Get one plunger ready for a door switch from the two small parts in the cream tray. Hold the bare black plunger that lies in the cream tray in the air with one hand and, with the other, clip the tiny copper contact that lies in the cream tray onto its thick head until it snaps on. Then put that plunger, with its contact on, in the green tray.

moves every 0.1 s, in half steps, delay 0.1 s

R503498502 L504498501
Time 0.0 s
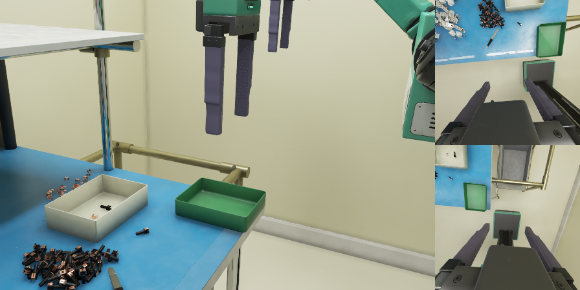C519 R534525470500600500540500592080e590479514 L505538372500600500540500592080e574489344

R503504502 L503504500
R503518500e498520499 L502518501e497518500
R503536500e498536499 L502534501e497536500
R502544501e500544500 L503544502e500544500
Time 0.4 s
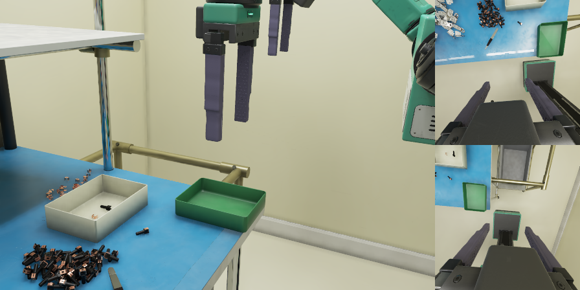C519 R534529470500600500540500592080e590480514 L505541372500600500540500592080e574490344

R502544501e499544502 L502544501e500544500
R504538501e498542499 L503536500e499542502
R504522501e500532497 L504520501e499532502
hold
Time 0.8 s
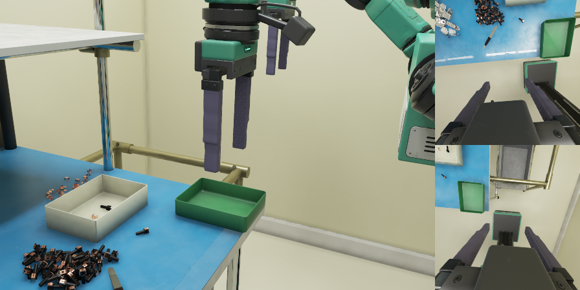C519 R534538470500600500540500592080e590490514 L505550371500600500540500592080e574500344

hold
hold
hold
L502500501
R500502500499506502460 L503506500500500500470
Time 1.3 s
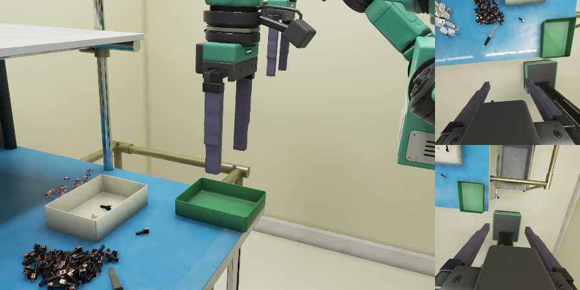C519 R534538470500600500540500592080e590491514 L506550372500600500540500592080e574501344

R496504495495518504460 L508520496500500503500
R490510487485538506460 L510544493502500507500
R480516477476564509460 L512570491503500510500
R472520471469582511477 L502586501503500510500
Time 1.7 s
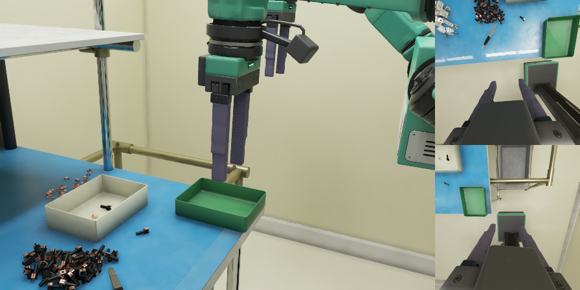C519 R532539468497600495553505585041e590492515 L506556371498600501540500592050e577503343

R467522467463590509500e513506525 L481586521504498511500
R465522466456592504500e516506525 L457576543506498512500
R465522466451592498500e513510525 L436560561505500514500
R469518471454580495500 L433540565503500512500
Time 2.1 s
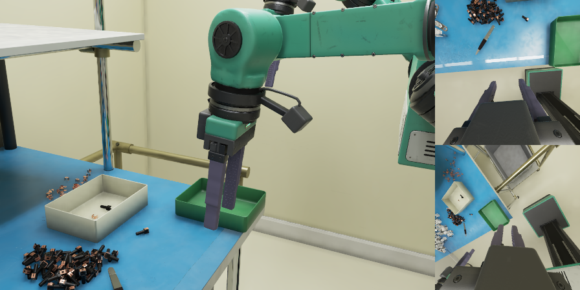C519 R525544461482595476591525532018e593494520 L502574374491599504539500592050e575506341

R479512479465556493500 L447518553503500510500
R488508483474538495500 L462504539502500507500e455550503
R491506486478532496500 L467500533502500507500e461550505
R491506488478532496500 L467502530502498507500e462538511
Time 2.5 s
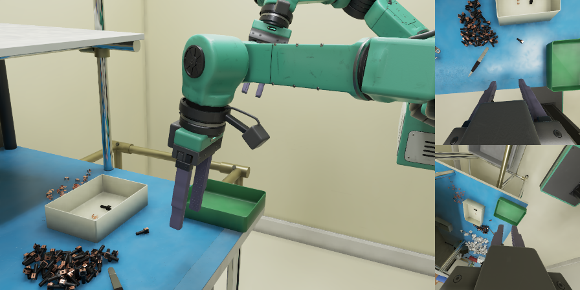C519 R519548456471588462595523481018e594496524 L490580386485599506540500592050e562518342

R487508487473538492500 L460502532502498507500
R479512481460550487500 L445504549504498508500
R475516476449558481500 L432504569504500511500
R471516473440564477500 L423504582506500512500
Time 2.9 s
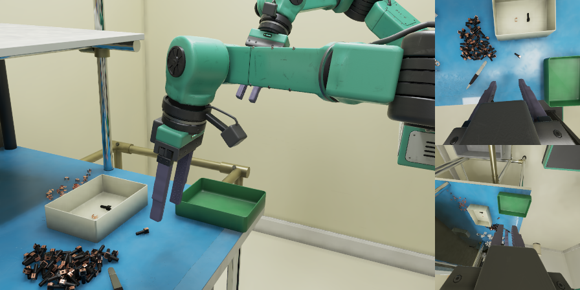C519 R516550452464581453586509449018e594498526 L481581394481598508539500592050e554515347

R467516470433566472500 L416504584506500512500
R470516467430564467500 L415508581506500512500
R470518467426558461500 L419510577506500512500
R470516467423554459500 L437516560504500511500
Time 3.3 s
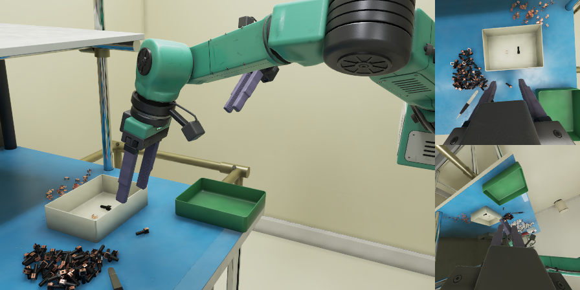C519 R508554446452563439550462422018e592504529 L464583411474596511538500592050e541507366

R470516470422550458500 L455520539504500508500
R472514471422542458500 L475516519
R473514472423534459500 L488512506
R479510481441526468500 L496506502500500503500
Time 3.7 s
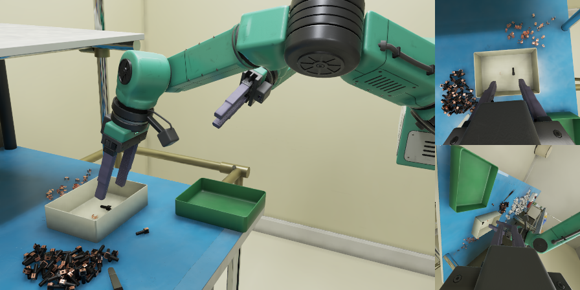C519 R501558439444540428505414449018e587522533 L453587421470594513538500592050e534510377

R487506490461516478500
R498500493480508490500
hold
R503498500499500502500
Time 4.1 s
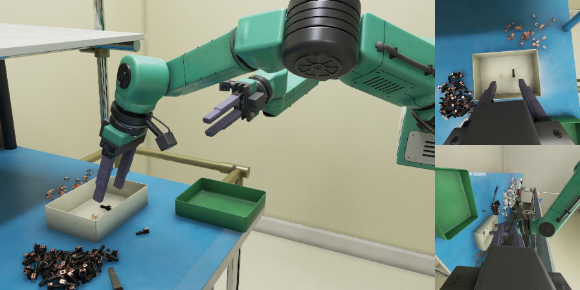C519 R498560437440527425483404479018e586538533 L452588421469594513538500592050e534510378

hold
hold
hold
hold
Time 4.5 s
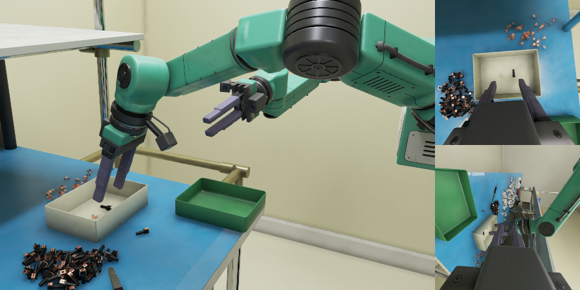C519 R498560436439526425484403480018e586539533 L452588421469594513538500592050e534510377

R503496500 L504496501
R506496499
R506496499 L504496501
hold
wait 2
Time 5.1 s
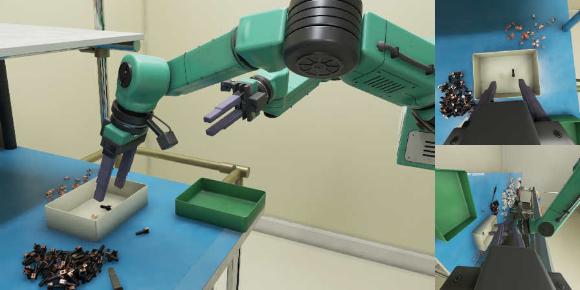C519 R498559436439526425484403480018e586538533 L453588421469594513538500592050e534510377

hold
L503496500
R503496500e498502499 Le500508503
Re499502502 Le502516501
Re499502502 Le502520501
Re500504500 Le503522502
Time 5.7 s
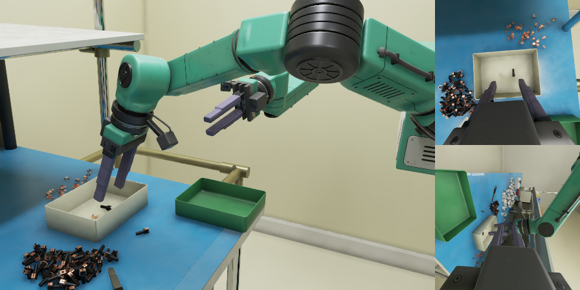C519 R498559436440526425484403480018e586538533 L453588421469594513538500592050e534511377

Re500504500 Le503524502
Re500504500 Le503528502
Re501506498 Le503530502
Re501508498 Le505532504
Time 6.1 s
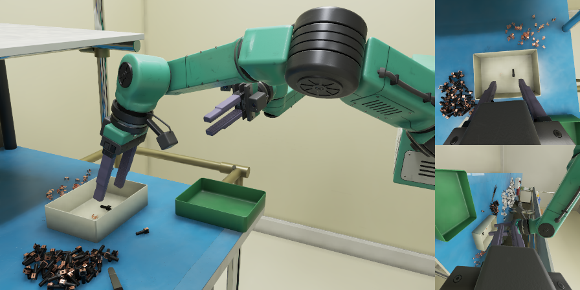C519 R498559436439526425484403480018e586539533 L453588421469594513538500592050e535516377

R502496501e502508497 Le504532505
Re504508495 Le502532507
Re504508495 Le502532507
Re504510495 Le502532507
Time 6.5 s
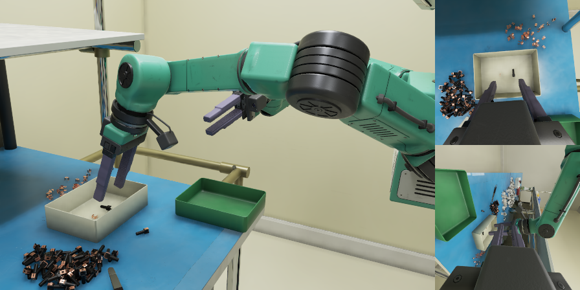C519 R498559436439526425483403480018e587540533 L453588421469594513538500592050e537523377

Re504510495 Le501528508
Re504510495 Le501526508
Re504508495 Le500522507
R502500501e502508497 Le500518507
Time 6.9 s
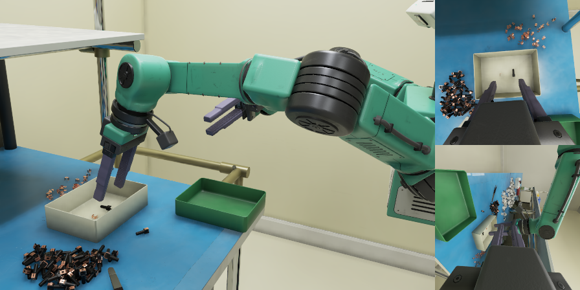C519 R498559436439526425484403480018e588542532 L453588421469594513538500592050e537529377

Re501508498 L502500501
hold
hold
hold
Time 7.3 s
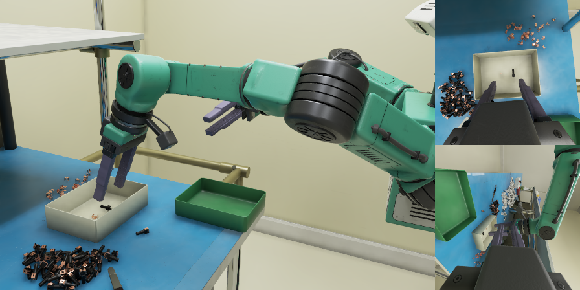C519 R498559436439526425484403480018e588543531 L452588421469594513538500592050e538531378

R504500501
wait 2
L503504502500500500468
L502512507498500499500
L499524514498502496500
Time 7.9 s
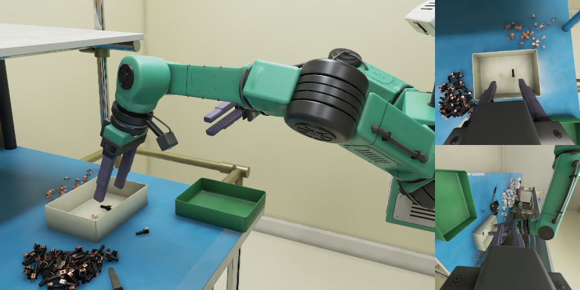C519 R498559436439526425484403480018e588543531 L453589421469594513538500592045e538531378

L497532520498502493500
L497536520498502493500
L498534519496502495500
L500528513
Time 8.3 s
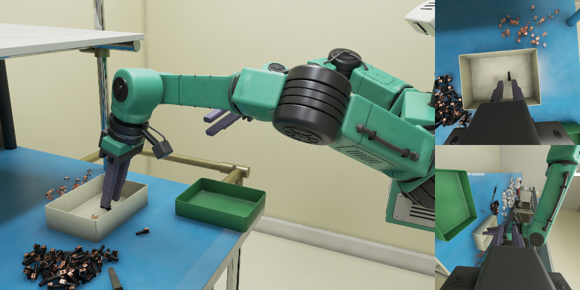C519 R498559436439526425484403480018e588543531 L452596425474596511540500592018e535534383

L501518506
L502510501500500500500
L503504500
hold
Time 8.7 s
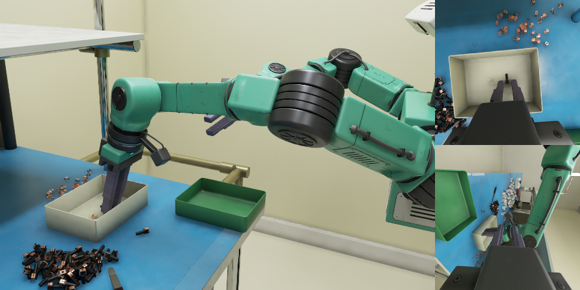C519 R498559436439526425484403480018e588543531 L451600427474596511540500592018e533536386

hold
L503502500500500500495
hold
hold
L503502500500500500496
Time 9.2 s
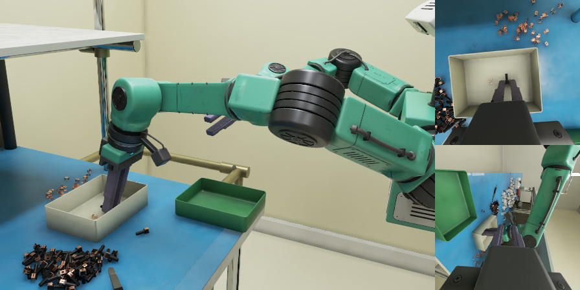C519 R498559436439526425484403480018e588543531 L451600427474596511540500592013e533536386

hold
L503502500500500500497
hold
hold
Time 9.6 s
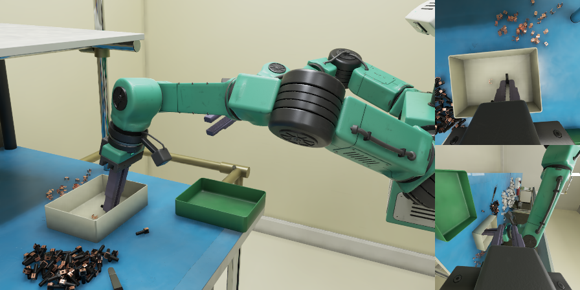C519 R498559436439526425484403480018e588543531 L451600427474596511540500592007e533536386

hold
L501504498500500497500
hold
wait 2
R505498496500488500500 L504496498
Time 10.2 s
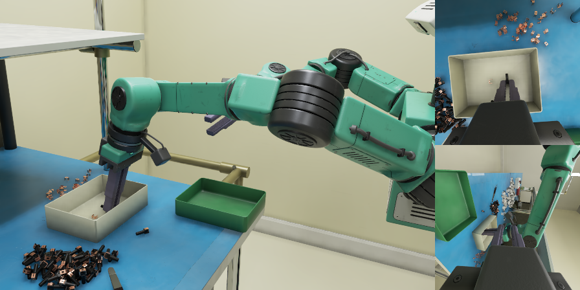C519 R498559436439526425484403480018e588543531 L451600427475596511540500592007e533536386

R510498493500474500500 L510484497500502500500
R516498489500466500500 L519460495501512498500
R518500486499464502500 L534440491502528497500
R511502483499476502500 L552430484505554494500
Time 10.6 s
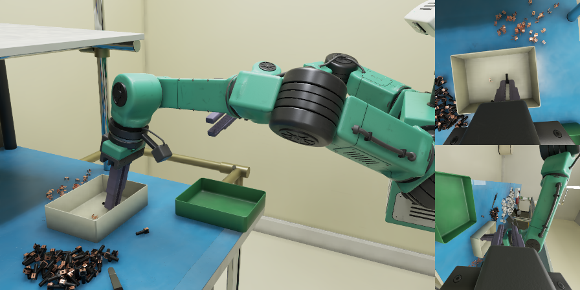C519 R499559435452526416487404477018e586546531 L453596426476596512543499590007e534535384

R499508479 L567434478509580492500
R494510478 L583450470513594493500
R493510480 L592464462520600497500
R493510480 L593464460526602502500
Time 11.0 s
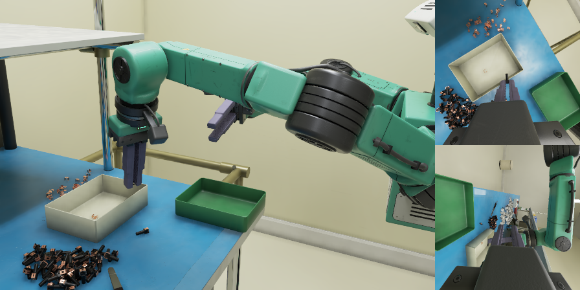C519 R500561431461526411490403477018e582549527 L466583421490596527583492556007e539534372

R493510480 L592460462531600506500
R493508482 L583450470533592510500
R497506485500500500500 L572444482532578511500
R497504490 L554454498524554508500
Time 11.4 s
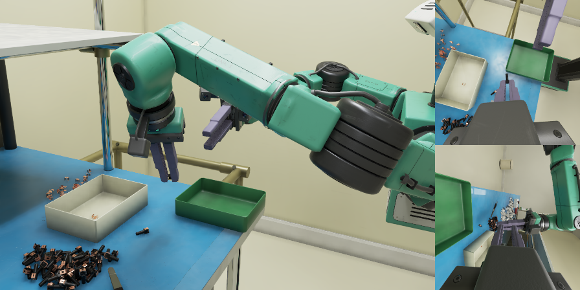C519 R498563426461526411490403476018e579551524 L484575413513588546599493486007e544540359

R499502494 L536470512513530503500
L519484517504512501500
L510492513
L505496506
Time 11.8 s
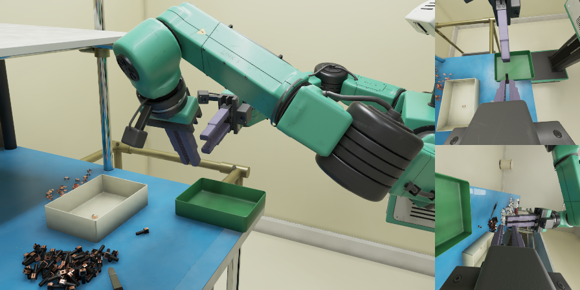C519 R497564424461526411490403476018e578551523 L492568414522583552592500460007e545540358

R503498500
hold
L504498501
hold
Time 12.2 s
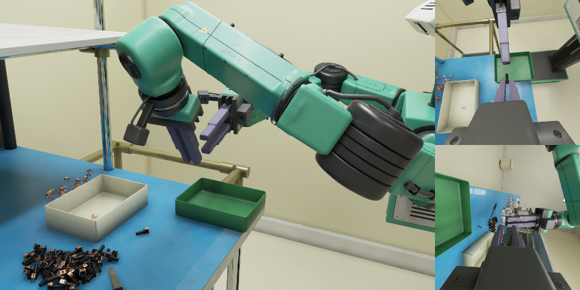C519 R497564424461526412490403476018e578551523 L492568415523583552592500460007e545540358

hold
hold
L502498501
hold
R503500502
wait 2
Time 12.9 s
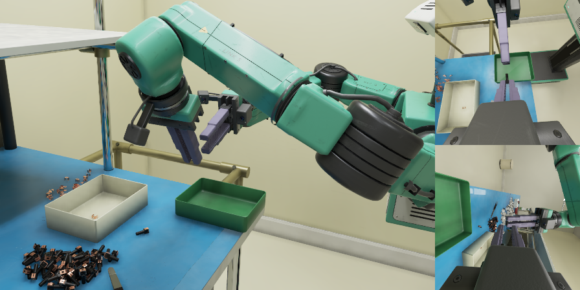C519 R497564424461526412490403476018e578551523 L492568415523583552592500460007e545540358

R502498501
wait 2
R501500496
R498502489
R495504481
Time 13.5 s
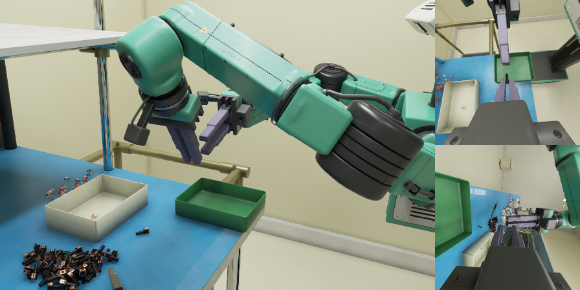C519 R496565424461526412490403476018e578552522 L492568415523583552592500460007e545540358

R491506476
R493506477
R495504481
R497502488
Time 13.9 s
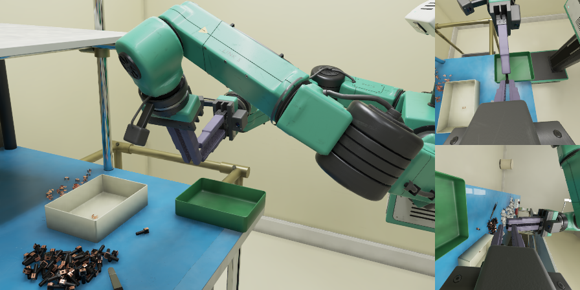C519 R494566419461526411490403476018e575553518 L492568415523583552592500460007e545540358

R499500494
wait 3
R502498501500500500492
hold
hold
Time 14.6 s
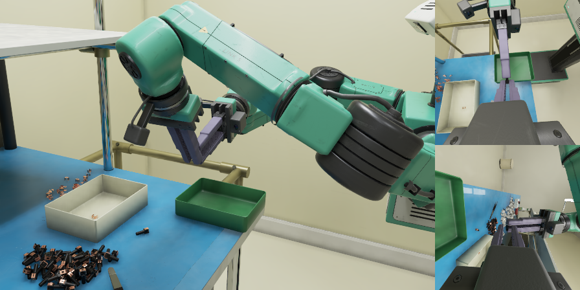C519 R493567418461526412490403476018e574553517 L492568415523583552592500460007e545540358

R504498501500500500495
R504498501500500500496
hold
R503498500500500500497
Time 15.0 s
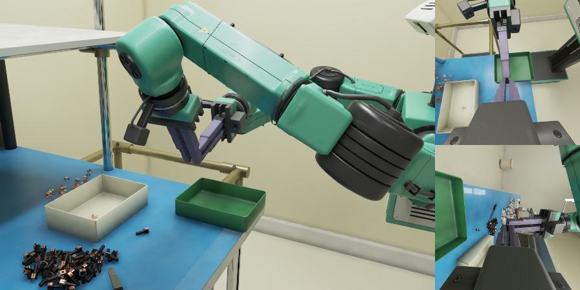C519 R494567417461526412489403476005e574553517 L492568415523583552592500460007e545540358

hold
hold
L503498502500500500507
hold
